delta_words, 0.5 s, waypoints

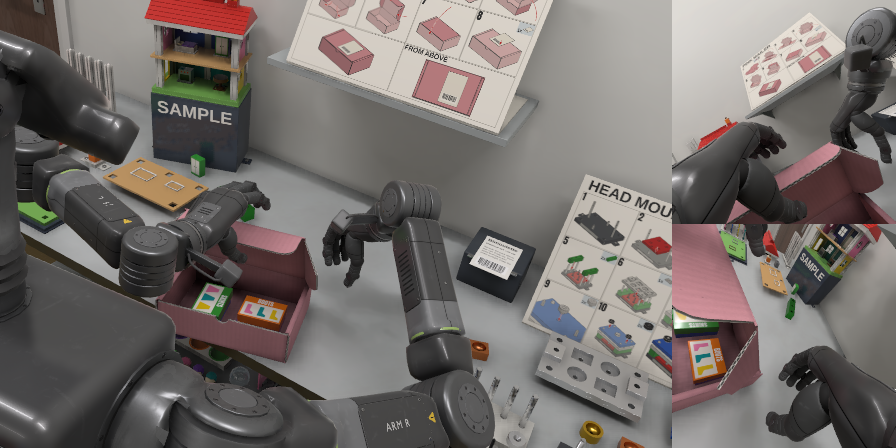R 96 682 832, -7 100 -5, -48 1 88, 44, tips 15 17 125, 21 76 126, 4 76 125, -12 76 122, -28 78 109. L -58 591 794, 39 72 58, -25 69 -68, 75, tips 15 -2 125, 21 -92 125, 4 -92 126, -12 -92 122, -28 -94 107. Base. Camera 793, 7 58 81, 99 -13 0

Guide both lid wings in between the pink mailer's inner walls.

R near 1 close 2t500502500i500498500m499500500r500500500l500500500 L up 1 near 2 close 1t500499500i500500500m500500500r500500500l500500500 B500500500
